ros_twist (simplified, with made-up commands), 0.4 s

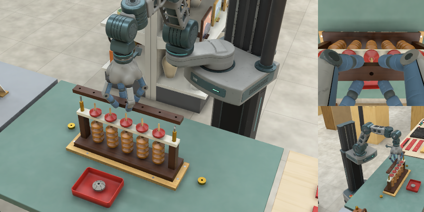R 602 42 248, -1 0 -100, 43 90 0, 42, tips 0 -30 157, 31 0 157, 0 31 157, -32 0 157. Base. Camera 1262 828 1044, -56 -54 -62, -70 71 1

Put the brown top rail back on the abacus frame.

twist: {linear: {x: 0.009, y: 0.009, z: -0.023}, angular: {x: 0.00, y: 0.00, z: 0.00}}
gripper: {position: 0.028}
thumb: {thumb_x: 0.000, thumb_y: 0.000, thumb_z: 0.000}
index: {index_x: 0.000, index_y: 0.000, index_z: 0.000}
middle: {middle_x: 0.000, middle_y: 0.000, middle_z: 0.000}
ring: {ring_x: 0.000, ring_y: 0.000, ring_z: 0.000}
cmd_vel: {linear: {x: 0.000, y: 0.000}, angular: {z: 0.000}}
